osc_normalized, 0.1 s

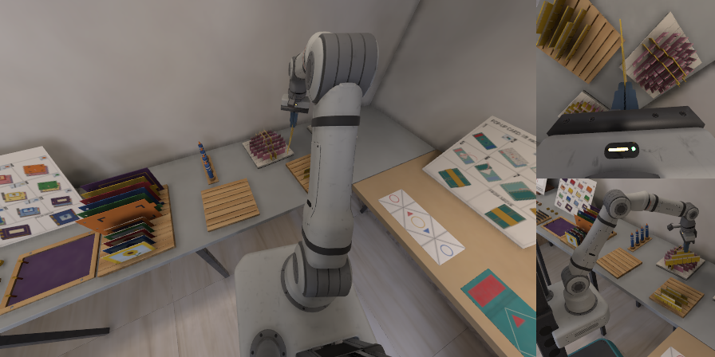R 635 -102 1000, 0 0 -100, 42 91 0, 1. Camera -3 135 1482, 60 -12 -79, -19 -98 0

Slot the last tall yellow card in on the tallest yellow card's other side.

[0.046, 0.052, 0.020, -0.003, 0.011, 0.110, 1.00]
